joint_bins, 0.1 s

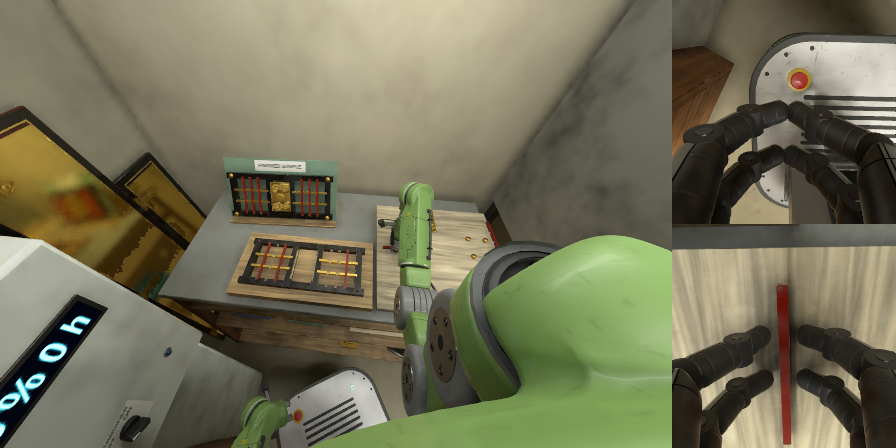R joints 31 -5 52 63 125 141 122, 448 -421 802, 0 0 -100, 88 -47 0, 16, tips 18 -16 146, 18 16 146, -18 17 146, -18 -16 147. L joints -27 -31 -3 91 18 -67 136, 159 157 492, 0 0 -100, 0 -100 0, 0, tips 18 9 146, 18 -4 146, -18 -6 146, -18 7 146. Torso joints 657. Base. Head -22 50. Camera 102 -30 1499, 59 -24 -77, -38 -92 0

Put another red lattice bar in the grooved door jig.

128 128 127 129 129 127 129 20 128 130 128 128 126 128 128 126 128 128 130 128 128 128 128 128 128 128 128 0 128 128 128 128 128 128 128 128 128 128 128 128 128 128 128 128 128 128
